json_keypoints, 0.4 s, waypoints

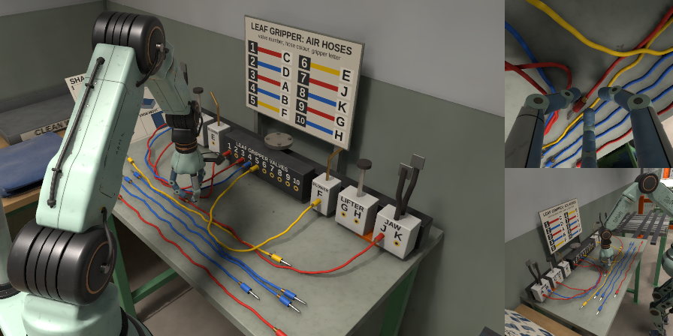R 411 282 41, 0 -1 -100, -98 -22 1, 30, tips 0 -22 147, 20 12 147, -20 12 147. Base. Camera -136 -529 752, 59 60 -54, 71 -70 0
{"arm": {"points": [411.9, 283.1, 160.8, 435.7, 287.3, 40.6, 387.2, 276.5, 40.9], "thumb": [0.0, -22.4, 146.6], "index": [20.2, 11.7, 146.5], "middle": [-19.8, 11.6, 146.8]}, "base": [0.0, 0.0, 0.000]}

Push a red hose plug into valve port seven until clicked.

{"arm": {"points": [410.7, 284.1, 157.0, 434.6, 289.1, 36.9, 385.7, 278.2, 37.2], "thumb": [0.0, -22.5, 146.9], "index": [19.9, 11.6, 146.4], "middle": [-19.7, 11.5, 146.8]}, "base": [0.1, 0.0, 0.000]}
